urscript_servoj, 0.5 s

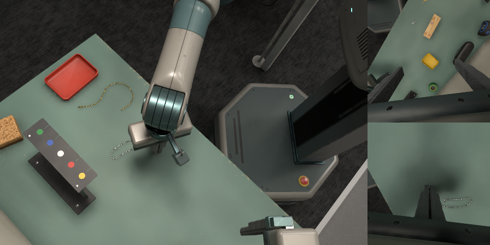R joints 79 -16 -86 59 -102 90 -33, 590 227 833, 0 0 -100, 95 31 0, 2. L joints -9 120 17 104 120 -89 21, 463 515 1133, 0 0 -100, 0 100 0, 128. Torso joints 652. Camera 636 469 1663, -13 -35 -93, -99 2 13
servoj([1.3859, -0.2766, -1.5081, 1.0329, -1.7832, 1.5750, -0.5787]) # right
rq_move(252) # right
servoj([-0.1504, 2.0945, 0.2921, 1.8238, 2.0989, -1.5458, 0.3654]) # left
rq_move(0) # left
set_torso([0.652])

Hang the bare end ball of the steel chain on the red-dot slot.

servoj([1.4169, -0.1602, -1.3663, 1.1431, -1.7172, 1.5214, -0.4410]) # right
rq_move(255) # right
servoj([-0.1516, 2.0960, 0.2930, 1.8238, 2.0997, -1.5452, 0.3661]) # left
